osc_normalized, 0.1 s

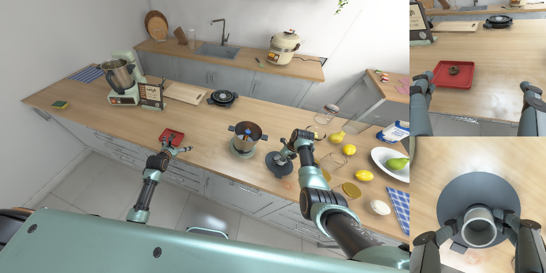R 572 -380 30, 0 0 -100, 35 -94 0, 49, tips 0 -33 145, 12 33 146, -12 33 146. L 563 232 106, 85 -7 -53, -14 -98 -10, 126, tips 0 84 140, 12 -83 141, -12 -83 141. Base. Head 8 52. Camera 129 10 763, 61 9 -79, 14 -99 0

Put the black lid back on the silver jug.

[-0.001, 0.002, 0.008, 0.000, 0.000, 0.000, 0.47, 0.000, 0.000, 0.000, 0.000, 0.000, 0.000, 0.000, 0.000, 0.000, 0.000, 0.000, 0.000, 0.000, 0.000, 0.000, -1.00, 0.000, 0.000, 0.000, 0.000, 0.000, 0.000, 0.000, 0.000, 0.000, 0.000, 0.000, 0.000, 0.000, 0.000]
